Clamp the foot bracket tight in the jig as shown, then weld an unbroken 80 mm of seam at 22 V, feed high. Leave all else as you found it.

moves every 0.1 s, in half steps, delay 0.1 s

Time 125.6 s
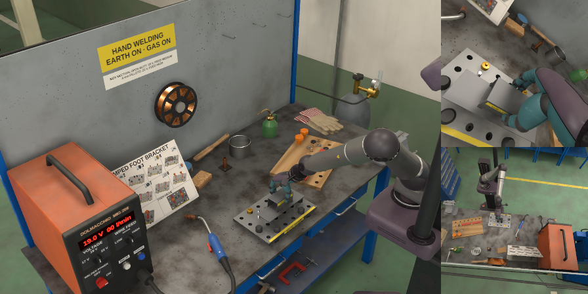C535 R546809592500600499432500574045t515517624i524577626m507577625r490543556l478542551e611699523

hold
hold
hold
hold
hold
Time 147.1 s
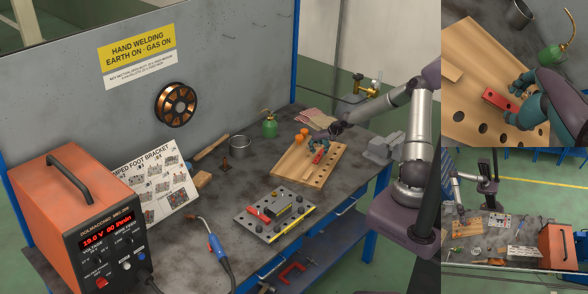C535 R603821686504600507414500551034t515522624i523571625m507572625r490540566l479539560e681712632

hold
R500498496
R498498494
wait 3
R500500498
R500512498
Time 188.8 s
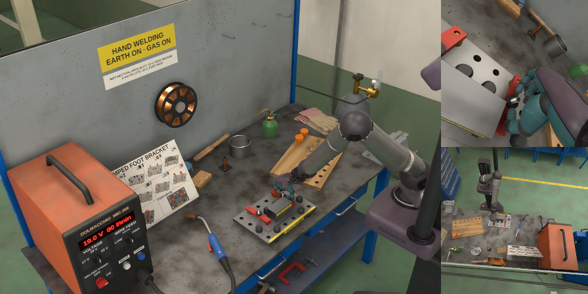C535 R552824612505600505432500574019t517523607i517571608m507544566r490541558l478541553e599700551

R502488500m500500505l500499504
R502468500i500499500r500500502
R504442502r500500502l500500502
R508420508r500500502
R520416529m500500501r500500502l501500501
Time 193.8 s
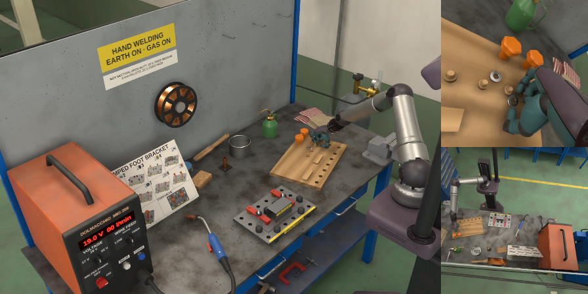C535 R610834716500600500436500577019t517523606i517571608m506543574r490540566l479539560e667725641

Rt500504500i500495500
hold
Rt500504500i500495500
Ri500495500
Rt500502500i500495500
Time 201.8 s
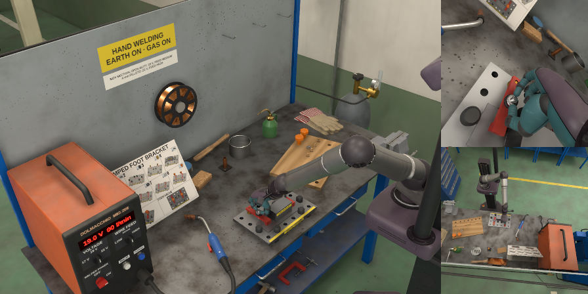C535 R525823587500600500433500574009t517530607i519562608m507545562r490542556l478542551e597710531

Rt499500500i500499500
Rt500498500i500502500
Rt500495500i500505500
Rt500493500i499508500m500499503r500499502l500499501
Rt500496500m500499506r500497503l501498505
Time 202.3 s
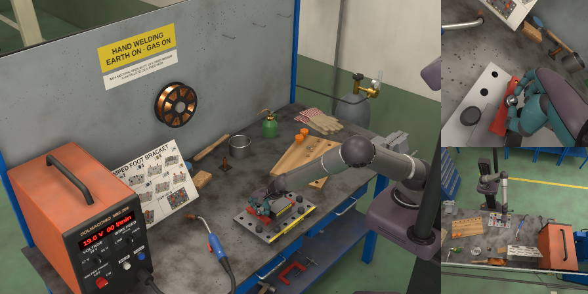C535 R525823587500600500433500574014t517526607i518566609m507545562r490542556l478542551e597710531

Ri499503499r500498506l500499503
Rm500500506r500499504l501499505
R502488500m500500505l501499504
R502470500m500499505r500500502
R504444506r500500502l500499502
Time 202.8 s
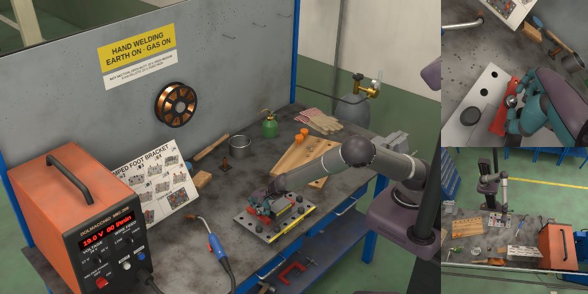C535 R525822587500600500433500574019t517524607i517570608m507544572r490540562l479540558e597710531

R511420511t500500499r500500502
R524420535500506500500r500500502l500500501
R539438566500516500500r500500502
R555466595500526500500
R564484611500532500500
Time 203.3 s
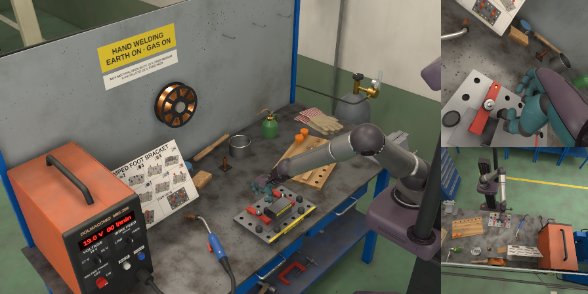C535 R529808594500600500437500577018t517524606i517570608m507543574r490540565l478539559e603701533

R568494615500532500500
R570498617500532500500
R570498617500532500500
R570498617500532500500
R570498615500530500500
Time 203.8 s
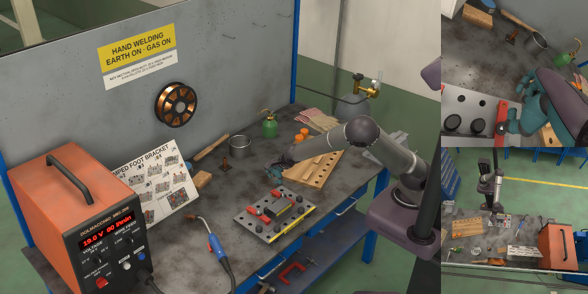C535 R543807620500600500457500590018t517524606i517570608m507543574r490540566l478539559e602699542

R570498615500530500500
R568498617500530500500
R568498617502532500500
R568500617502532500500
R570498617502530500500
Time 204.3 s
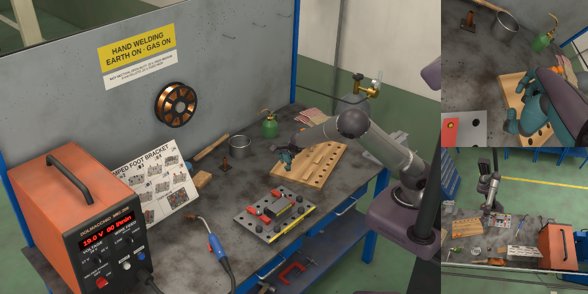C535 R558807645500600500479500598018t517524606i517570608m507543574r490540566l478539559e598700556

R570498617500530500500
R570498617500530500500
R568498615500532500500
R568500615500532500500
R568498615502530500500
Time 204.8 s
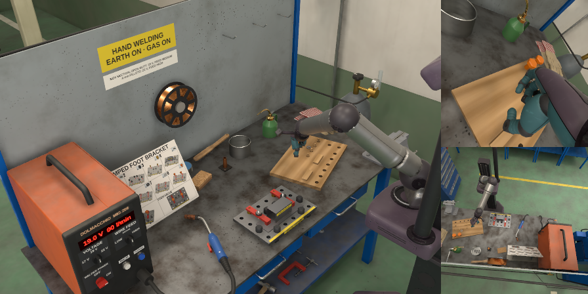C535 R572807670500600499502501600018t517524606i517570608m507543574r490540566l478539559e595704571

R570500617502530500500
R570498617500530500500
R570498617500530500500
R568504615500532500500
R568518611502534500500
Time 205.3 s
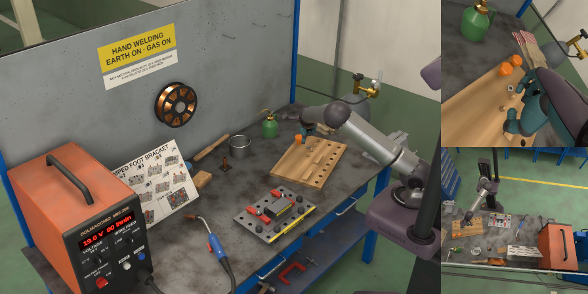C535 R587808695500600499525501597018t517524606i517570608m507543574r490540566l478539559e594712589

R557538595502530500500
R544564568
R526574539
R513568517
R506548506
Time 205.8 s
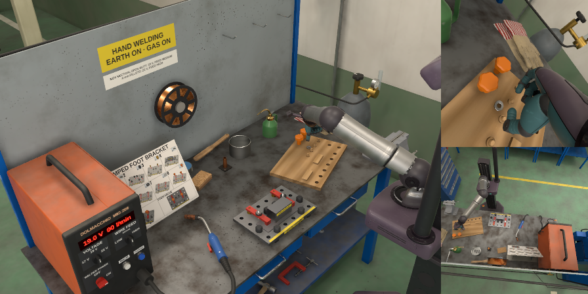C535 R596819712501600500540500592018t517524606i517570608m507543574r490540566l478539559e594726605

R502524500
R502508498500500502500
hold
hold
hold
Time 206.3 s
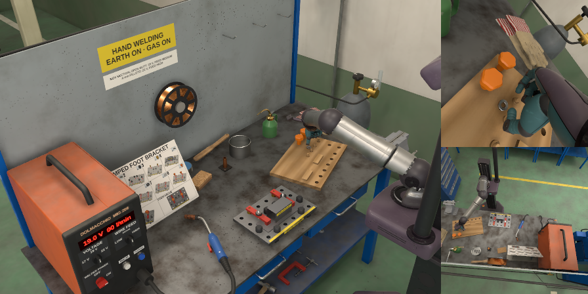C535 R597823712500600500540500592018t517524606i517570608m507543574r490540566l478539559e594730607

R502510500500504500500
R502522500500506500500
R502530500500508500500
R502532500500508500500
R502530500
R502528500
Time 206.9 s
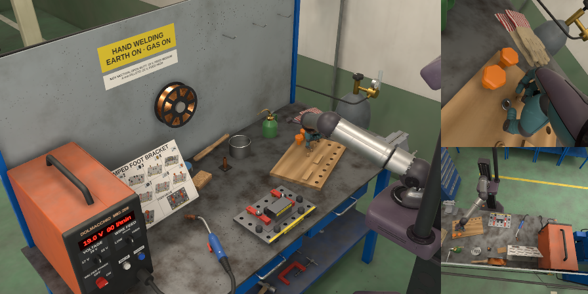C535 R596828712500600500543500590018t517524606i517570608m507543574r490540566l478539559e593734608

R502526500
R502524500
R502518500
hold
hold
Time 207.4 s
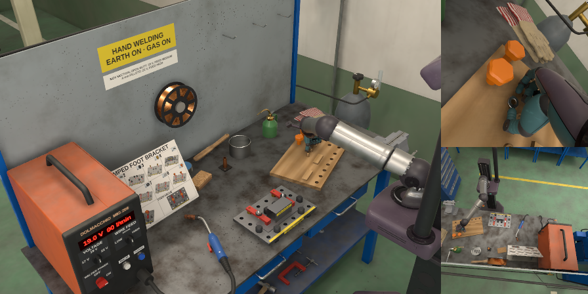C535 R596834712500600500544500590018t517524606i517570608m507543574r490540566l478539559e592738609

Rt500505500i500495500
hold
Ri500495500
Ri501495500
Rt501501500i501495500
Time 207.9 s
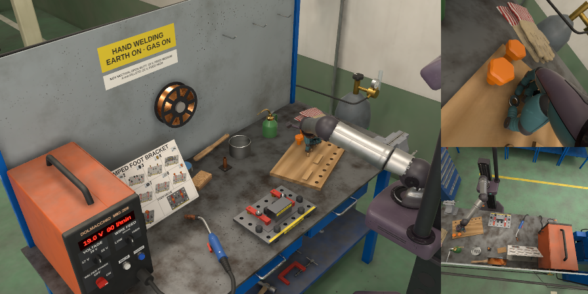C535 R596834712500600500544500590011t517528606i517565607m507543574r490540566l478539559e592739609

Rt501502500i500500501
Rt500500499i500499499
Rt500502499i500497498m500500498r500501498l501500498
Rm500500497r500500497
Rt500503500i501496499m500500497r500500497l501500497
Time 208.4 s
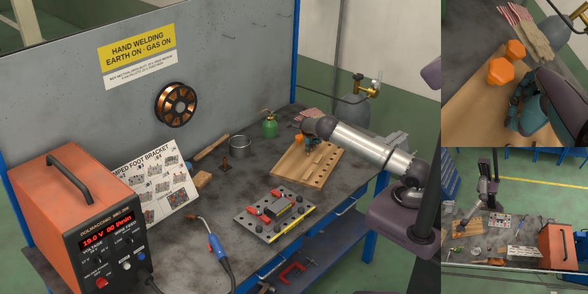C535 R596834712500600500544500590010t518529606i518563607m507543573r490540565l479539559e592739609

Rt500503499i501495498m500500497r500500497
Rt500504499i501494498m500500497r500500497l500500498
Rt500504498m500500497r500500497l500500498
Ri501493497m500500497r500500497l500501498
hold
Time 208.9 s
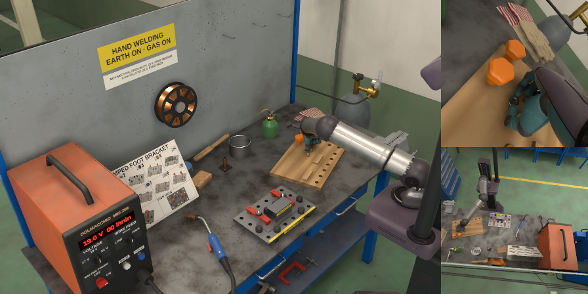C535 R596834712500600500544500590009t518530606i518563608m507543568r490540561l479539555e592739609

R502496498m500500497r500501498l500501498
R502490498
R502482500
R504476500t499504498m500501498r500501498l500501498
R504472500
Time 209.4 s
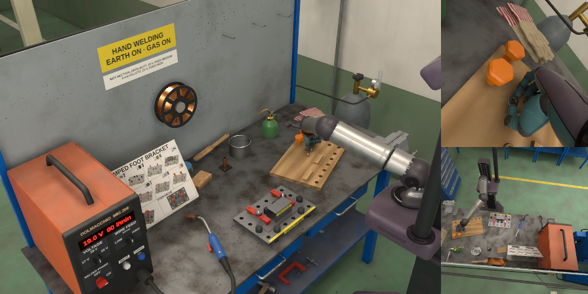C535 R596833712500600500544500590008t518530606i518563608m507543564r490541558l478541553e592738609

R502468500
R502454500m500501500r499502499
R502434500
R500416492500498500500e503454476
R493402476500496500500e502442462
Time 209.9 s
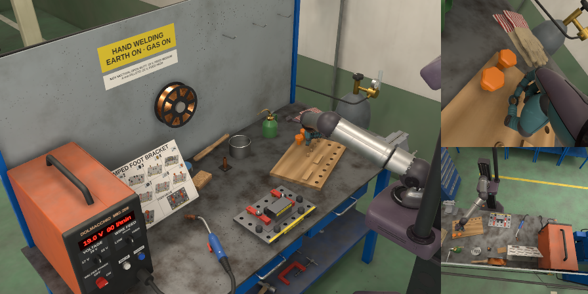C535 R597824712500600500544500590009t518530607i518563608m507545563r490543556l478542551e593732607

R482412453500488500500
R470434427500476500500
R461464406500464500500
R454484390500460500500
R452494384500458500500
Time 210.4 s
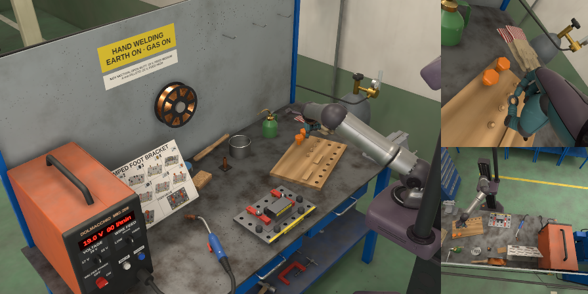C535 R592808702500600500533500594009t518530607i518563608m507545563r490543556l478542551e594717595

R450498380500458500500
R450498380498458500500
R450500380498460500500
R450500380498460500500
R452500380500460500500
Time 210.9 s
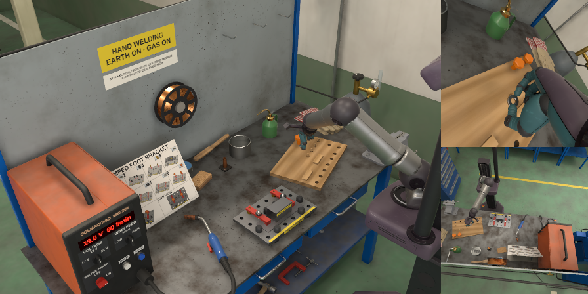C535 R580807676500600500502500600009t518530607i518563608m507545563r490543556l478542551e598703579

R452498380500458500500
R452498382500458500500
R452498382498458500500
R450498380498460500500
R450498380498460500500
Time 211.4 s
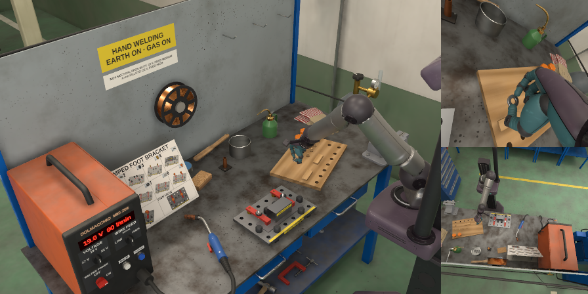C535 R569808650500600500471500596009t518530607i518563608m507545563r490543556l478542551e605694567

R450498380500458502500
R452502382500458502500
R454506386500458500500
R459518400498462500500
R468534420498472500500
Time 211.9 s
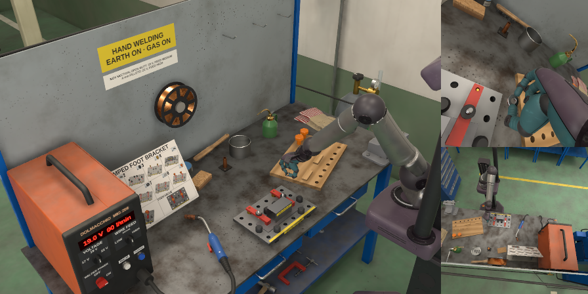C535 R558808625500600500443500582009t518530607i518563608m507545563r490543556l478542551e610689558

R479544445498482502500
R490550466
R497540484
hold
R502508500500500500500
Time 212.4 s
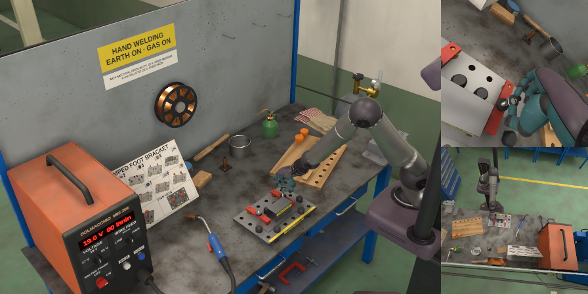C535 R552817613500600500433500574009t518530607i518563608m507545563r490543556l478542551e607692557

hold
hold
hold
R502500498
R502504498t498504497
R500508498
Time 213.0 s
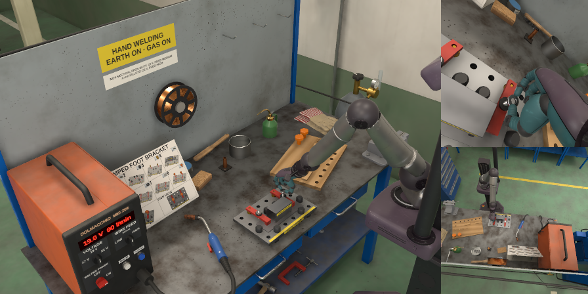C535 R552818613500600500433500574009t518530607i518563608m507545563r490543556l478542551e606693558

R502512498
R502514498
R502516500
R502516500
R502514500
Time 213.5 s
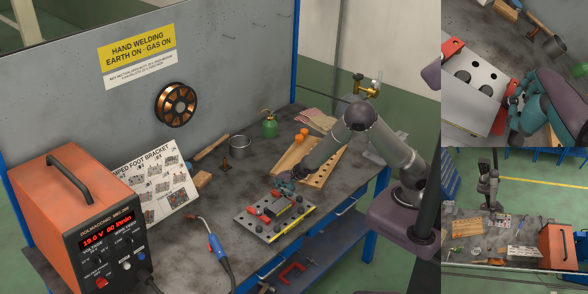C535 R552821612500600500433500574009t517530606i518563608m507545563r490543556l478542551e603695558

R502510500
hold
hold
hold
Rt499503499i501494497
Rt500501499i501498499
